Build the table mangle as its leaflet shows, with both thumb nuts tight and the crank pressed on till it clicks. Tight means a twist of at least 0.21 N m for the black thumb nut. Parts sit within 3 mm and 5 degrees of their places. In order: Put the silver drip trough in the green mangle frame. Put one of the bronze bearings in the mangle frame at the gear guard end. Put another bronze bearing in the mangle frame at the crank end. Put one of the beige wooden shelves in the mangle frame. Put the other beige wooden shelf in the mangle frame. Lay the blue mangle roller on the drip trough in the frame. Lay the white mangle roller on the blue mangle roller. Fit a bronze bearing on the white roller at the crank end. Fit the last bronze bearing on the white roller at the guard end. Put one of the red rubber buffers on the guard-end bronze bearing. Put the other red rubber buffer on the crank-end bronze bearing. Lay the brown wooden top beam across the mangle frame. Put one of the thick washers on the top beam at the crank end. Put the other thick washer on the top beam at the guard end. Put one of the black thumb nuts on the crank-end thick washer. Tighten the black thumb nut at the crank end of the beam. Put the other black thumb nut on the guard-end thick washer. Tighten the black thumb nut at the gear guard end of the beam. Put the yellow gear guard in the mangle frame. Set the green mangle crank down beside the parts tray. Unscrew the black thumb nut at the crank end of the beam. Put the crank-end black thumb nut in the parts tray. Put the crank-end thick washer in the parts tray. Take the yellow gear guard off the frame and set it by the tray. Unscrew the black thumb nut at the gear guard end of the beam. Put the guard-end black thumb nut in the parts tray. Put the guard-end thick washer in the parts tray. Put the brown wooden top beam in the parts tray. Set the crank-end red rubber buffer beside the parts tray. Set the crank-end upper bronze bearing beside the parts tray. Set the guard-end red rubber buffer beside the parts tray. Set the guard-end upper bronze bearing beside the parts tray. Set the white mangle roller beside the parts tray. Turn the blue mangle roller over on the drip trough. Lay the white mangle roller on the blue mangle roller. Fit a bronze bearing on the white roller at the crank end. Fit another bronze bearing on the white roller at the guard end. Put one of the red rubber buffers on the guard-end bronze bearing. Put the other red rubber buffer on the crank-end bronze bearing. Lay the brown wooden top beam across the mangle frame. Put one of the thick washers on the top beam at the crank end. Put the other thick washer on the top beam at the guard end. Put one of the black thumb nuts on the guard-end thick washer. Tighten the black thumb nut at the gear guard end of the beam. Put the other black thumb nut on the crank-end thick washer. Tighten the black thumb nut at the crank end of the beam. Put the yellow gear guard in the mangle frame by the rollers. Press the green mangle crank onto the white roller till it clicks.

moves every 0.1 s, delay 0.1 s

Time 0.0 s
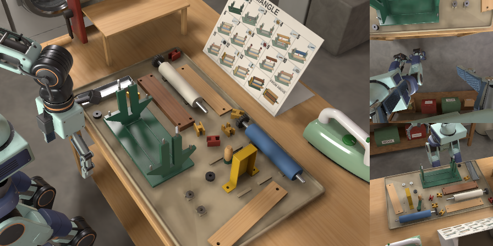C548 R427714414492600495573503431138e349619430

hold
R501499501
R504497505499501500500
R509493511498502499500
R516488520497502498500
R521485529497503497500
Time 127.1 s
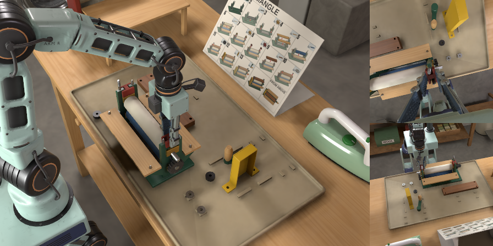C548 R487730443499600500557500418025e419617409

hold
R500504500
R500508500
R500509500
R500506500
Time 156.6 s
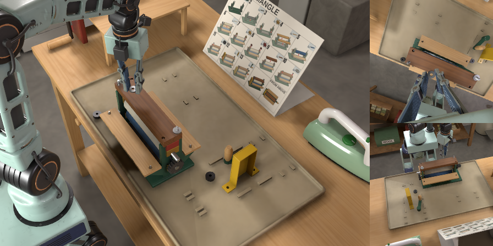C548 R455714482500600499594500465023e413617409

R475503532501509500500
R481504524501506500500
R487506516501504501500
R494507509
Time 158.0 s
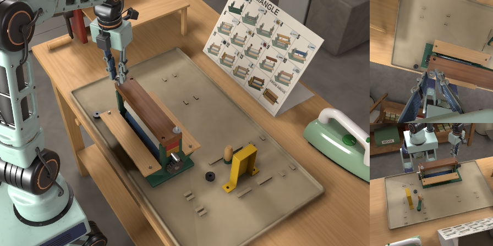C548 R447719492499600499590500457023e415618416

R500506500
R500506500
R500505500
R500505500
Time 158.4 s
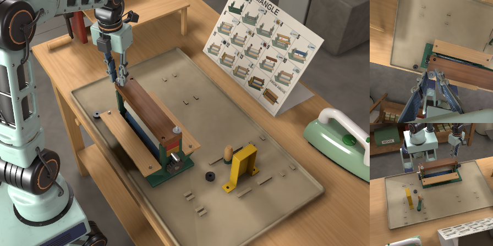C548 R447721492499600499590500457023e415618417

R500505500
R500505500
R500504500
R500503500
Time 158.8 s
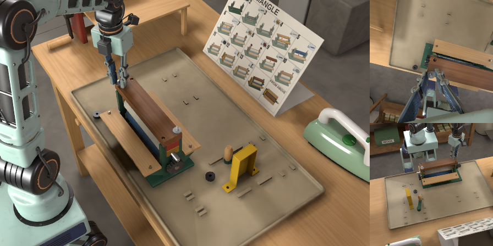C548 R447723492499600499590500457023e416618418

R500502500
R500500500
hold
hold
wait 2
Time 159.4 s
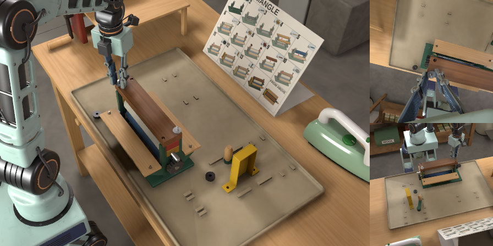C548 R447723492499600499590500457023e416618418

hold
R500500500500500500515
R500500500500500500505
hold
hold
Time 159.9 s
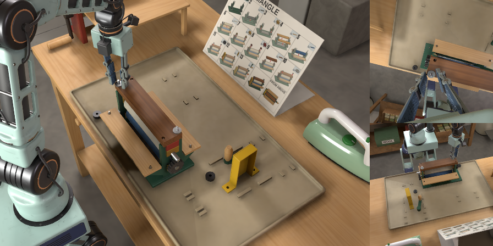C548 R447723492499600499590500457028e416618418

R500500500
R500493500
R498483500
R489477504500502499500
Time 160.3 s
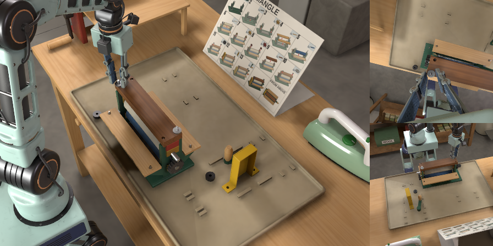C548 R447720492499600499590500457028e415618416

R478478508500504500507
R470495511500510500500
R468516513500515500500
R469531512499518500500
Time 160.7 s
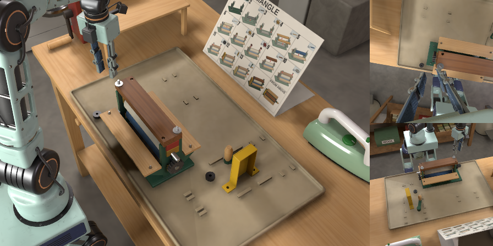C548 R434719497500600499581499442035e413618417

R473535511500518500500
R477539508500518501500
R481541506501519501500
R487543505501519500500
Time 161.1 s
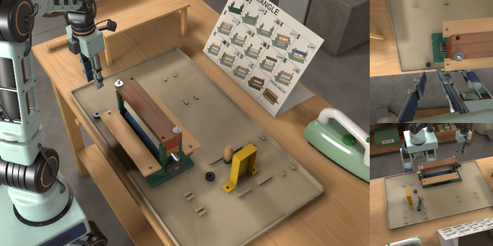C548 R425737500500600499562499422035e413620426

R492544503501518500500
R496543502500517500500
R499540501500516500500
R500531500501513500500
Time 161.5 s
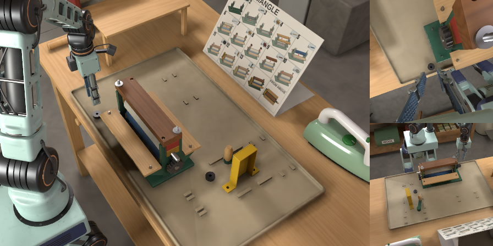C548 R423755501500600498541498409035e414624437

R500523500501510500500
R501515500501506500500
R501509500
R500505499
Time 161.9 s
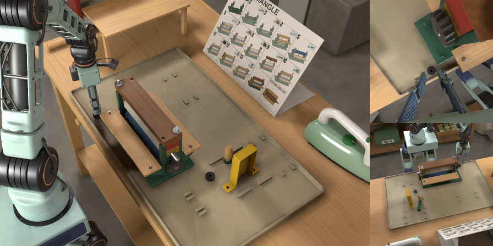C548 R423760501500600499534499406035e415626441

hold
R500501500500500500500
hold
hold
R500507500
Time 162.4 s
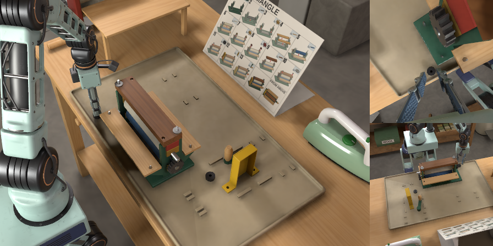C548 R423761501500600499534499406035e415626442

R500514500
R500517500
R500514500500501500500
R500510500
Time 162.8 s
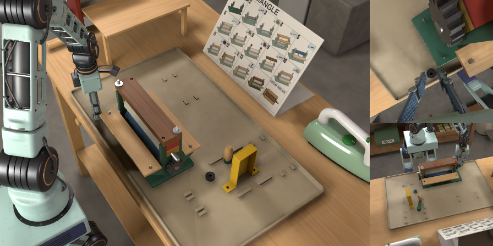C548 R423767501500600499533499406035e416629446

R500506500
R500503500
hold
hold
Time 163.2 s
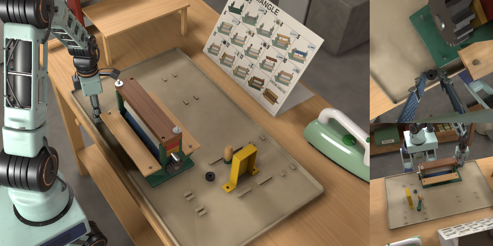C548 R423769501500600499533499406035e416630447

R500500500500500501465
hold
R500500500500500500500
R500500500
hold
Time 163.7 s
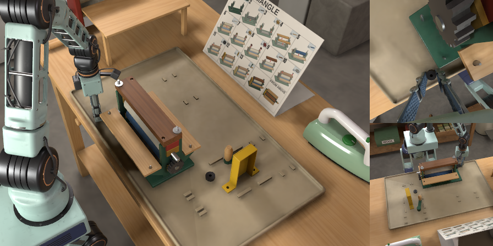C548 R423769501499600499533499406027e416630447

hold
R500499500
R500494500
R500487500500499500500
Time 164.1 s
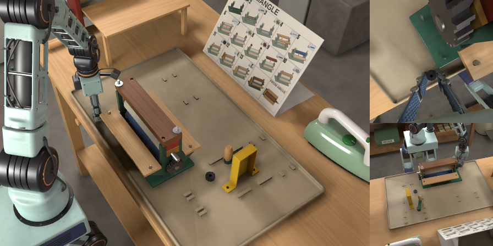C548 R423767501499600499533499406027e416629447

R500477500500496500500
R500468500500492500500
R500458500500487500500
R500452500500484500500
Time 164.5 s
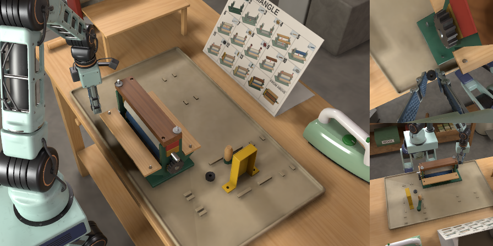C548 R423755501500600500544500410027e415624437

R500449500500482500500
R501449499499482500500
R504450496499482500500
R509452492499482500500
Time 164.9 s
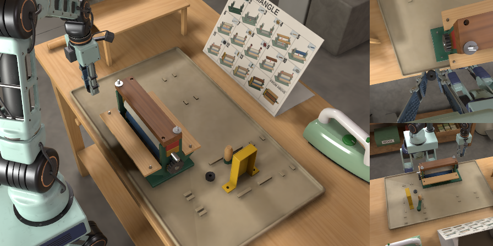C548 R424733500500600500566500425027e413619424

R518458485499482500500
R527466479499482500500
R535476473500482500500
R539485470499482500500
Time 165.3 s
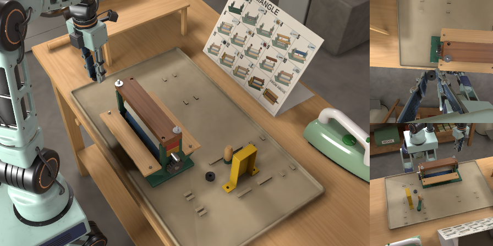C548 R437717490499600500585501448027e412617412

R540490468499482500500
R541492468499482500500
R540492468499482499500
R540492468499482499500
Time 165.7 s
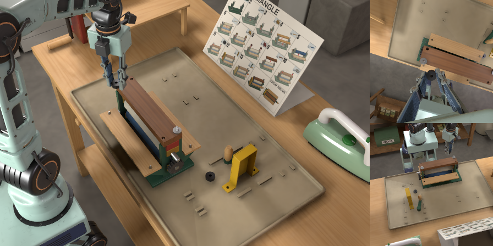C548 R454713476499600500596501473027e411616405

R540492468499482499500
R541492468500482499500
R540492468500482499500
R541491468499482500500
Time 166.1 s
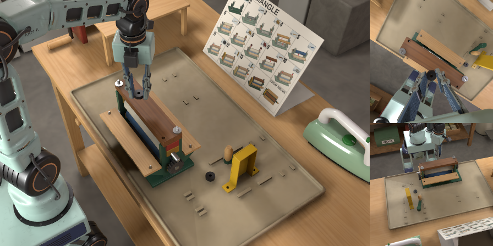C548 R470710464499600500600501497027e411616402

R540492469499482500500
R539494470499482499500
R534501472499484499500
R528510477499486499500
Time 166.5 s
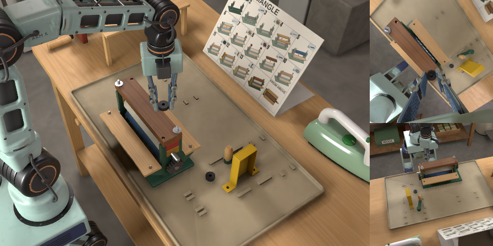C548 R488708449499600499597502525027e415616405

R519516486500489499500
R509517493500494499500
R503513497500497499500
R501509499
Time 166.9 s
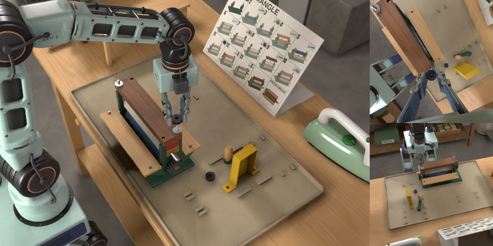C548 R492715446499600499594501533027e418617407

hold
R500502500
hold
hold
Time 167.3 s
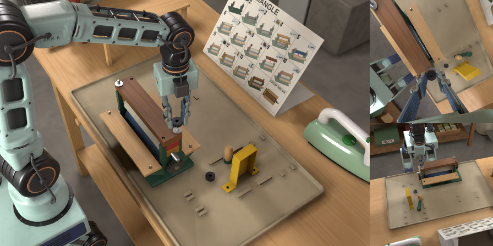C548 R492716446499600499594501533027e418617407

hold
R500501501
R500503501
R500505501
R500505500
R499505500
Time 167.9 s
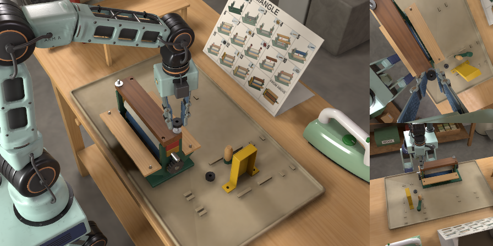C548 R492717447499600499594501533027e419617408

R499505500
R500505500
R501505500
R500504500
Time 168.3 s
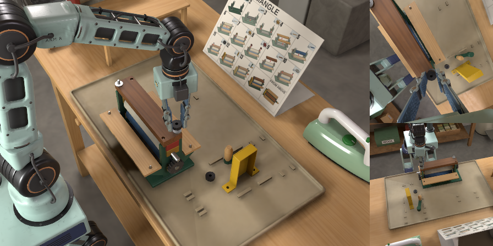C548 R492720447499600499594501533027e420617408

R500503500
R500502500
hold
hold
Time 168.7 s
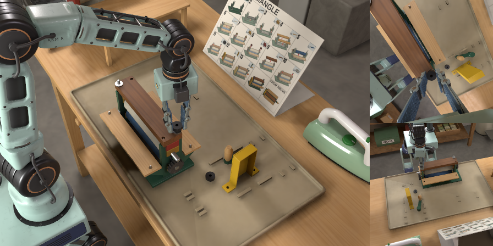C548 R491720447499600499594501533027e420617409

R500501500500521500504
R500501500500543500500
R500501500500552500500
R500501500500552500500
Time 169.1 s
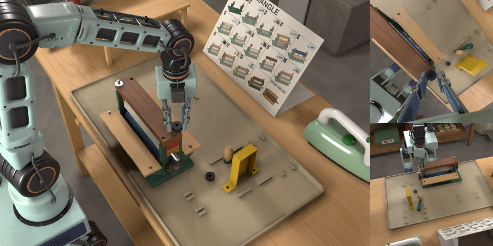C548 R492720447499600499599501483027e420617409

R500501500500551500500
R499501500500552500500
R499501500500551500500
R499501500500552500500
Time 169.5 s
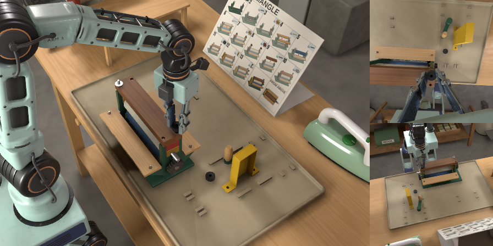C548 R492720447499600499566500425027e420617409

R499501500500552500500
R499501500500552500500
R499501500500552500500
R499501501500551500500
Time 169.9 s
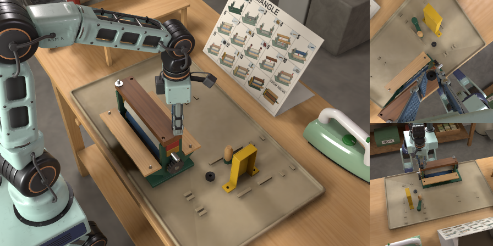C548 R492720446499600499495499400027e420617409

R499501501500551500500
R499501501500552500500
R499501501500552500500
R499501501500552500500
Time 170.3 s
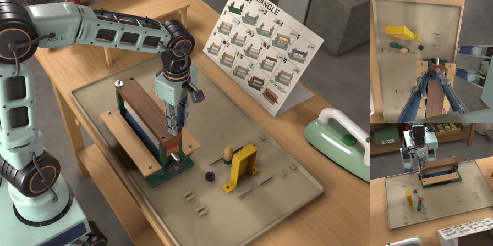C548 R492721446499600499421499439027e420617409

R499501502500552500500
R499501502500552500500
R500501502500552500500
R500501502500552500500
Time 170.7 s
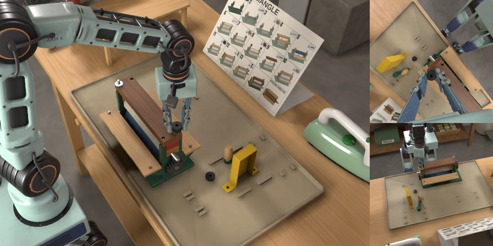C548 R492721446499600499401499513027e420617409

R500501502500551500500e498500504
R500501502500547500500
R500501502500530499500
R500501501500511500500
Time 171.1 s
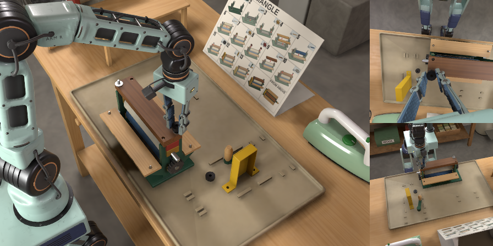C548 R491721446499600499428500569027e419617410

R501501501500502500500
hold
R500500500500500500500
hold
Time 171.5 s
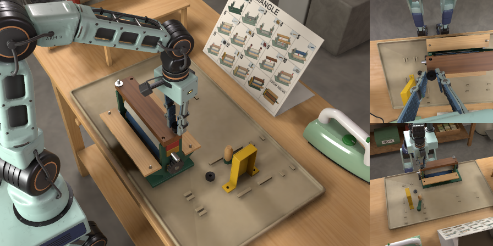C548 R491721446499600499430500571027e419617410

hold
hold
R500501501500493500514
R500501501500485500508
R501501501500470500500
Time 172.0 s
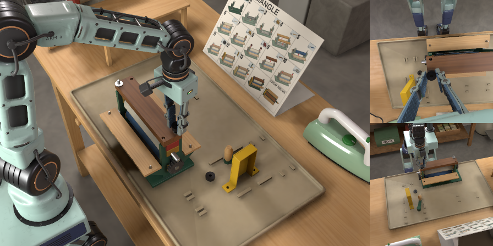C548 R491721447499600499422500563035e419617410

R501500500500454500500
R500500500500447500500
R500500500500447500500
R500500500500446500500
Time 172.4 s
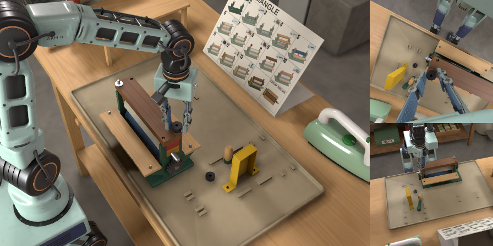C548 R491721446499600499400499495035e419617410

R500500501500446500500
R500500500500446500500
R500500500500446500500
R500500500500446500500
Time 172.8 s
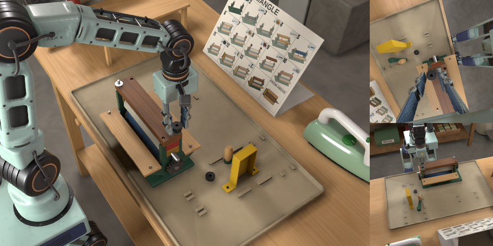C548 R491721447500600499427499431035e419617409

R500500500500446501500
R500500500500446501500
R500500500500446500500
R500500500500446500500
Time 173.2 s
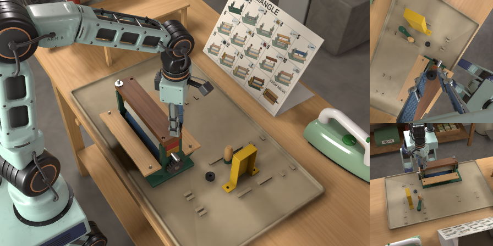C548 R492721447499600499500499400035e420617409

R500500500500447500500
R500500500500446500500
R500500500500446500500
R500500500500446500500
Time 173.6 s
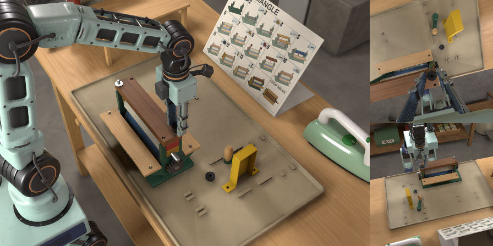C548 R491721447499600500572500431035e420617409

R500500500499446500500
R500500500499446500500
R500500500500446500500
R500500500500446500500
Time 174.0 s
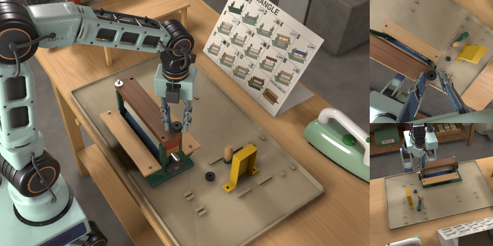C548 R491721447499600499599501514035e420617409

R500500500500446500500
R500500500500447500500
R500500500500447500500
R500500500500446500500
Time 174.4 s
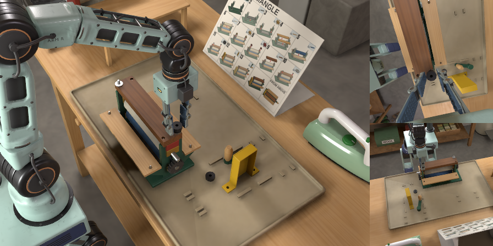C548 R491721447499600499566501575035e420617408

R500500500500446500500
R500500500500446500500
R500500500500450500487
R500500500500469500500
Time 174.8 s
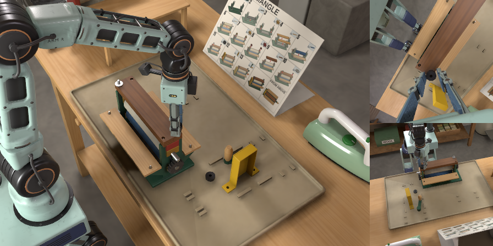C548 R491721447499600500484500599034e420617408

R500500500500492500500
R500500501500521500500
R500500501500543500500
R500500501500553500493
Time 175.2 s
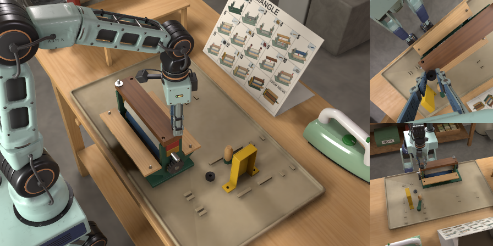C548 R491721446499600499506501600028e420617408

R500500501500555500504
R500500500500555500500
R500500500500555500500
R500500500500555500500
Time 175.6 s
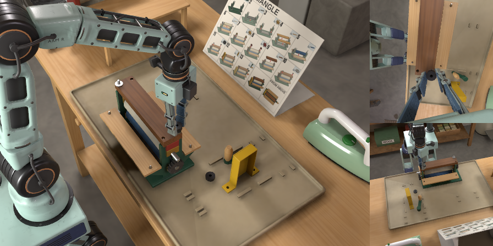C548 R491721447499600499577501563028e420617408

R500500500500555500500
R500500500500555500500
R500500500500555500500
R500500500500556500500
